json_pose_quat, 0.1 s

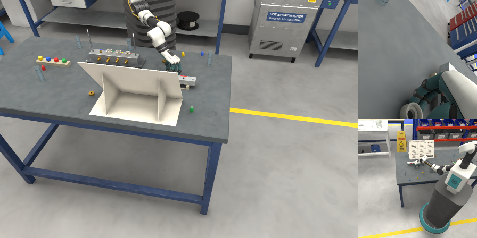R 624 -173 868, 13 -16 -98, 77 64 0, 27, tips 15 25 124, 24 68 126, 6 67 125, -10 40 62, -21 39 56. Base. Camera 1625 -722 1663, -60 36 -71, 50 87 1
{"arm": {"position": [0.624, -0.173, 0.868], "rotation": [0.093, 0.423, 0.900, -0.045], "gripper": 0.027, "thumb": [0.015, 0.025, 0.124], "index": [0.024, 0.068, 0.126], "middle": [0.006, 0.067, 0.125], "ring": [-0.010, 0.040, 0.062], "little": [-0.021, 0.039, 0.056]}, "base": [0.000, 0.000, 0.000]}

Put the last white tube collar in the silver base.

{"arm": {"position": [0.625, -0.173, 0.884], "gripper": 0.012, "thumb": [0.017, 0.041, 0.120], "index": [0.023, 0.058, 0.123], "middle": [0.006, 0.059, 0.122], "ring": [-0.010, 0.040, 0.060], "little": [-0.020, 0.039, 0.055]}}
